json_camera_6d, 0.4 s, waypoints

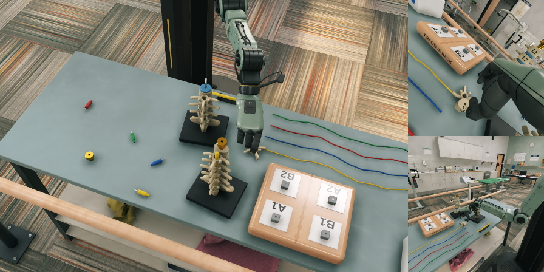R 154 20 1275, 1 67 74, -7 74 -67, 27, tips 22 24 129, 22 88 131, 8 52 90, -13 48 80. Base. Camera 1097, 1 -59 -81
{"arm": {"position": [0.154, 0.020, 1.275], "rotation": [0.997, 0.042, -0.057, -0.070, 0.737, -0.673], "gripper": 0.027, "thumb": [0.022, 0.024, 0.129], "index": [0.022, 0.088, 0.131], "middle": [0.008, 0.052, 0.090], "ring": [-0.013, 0.048, 0.080]}, "base": [0.000, 0.000, 0.000]}

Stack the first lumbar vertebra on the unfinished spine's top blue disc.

{"arm": {"position": [0.137, 0.004, 1.278], "rotation": [0.983, -0.150, 0.106, 0.184, 0.762, -0.621], "gripper": 0.026, "thumb": [0.023, 0.025, 0.129], "index": [0.022, 0.088, 0.130], "middle": [0.008, 0.053, 0.090], "ring": [-0.013, 0.048, 0.080]}, "base": [0.000, 0.000, 0.000]}
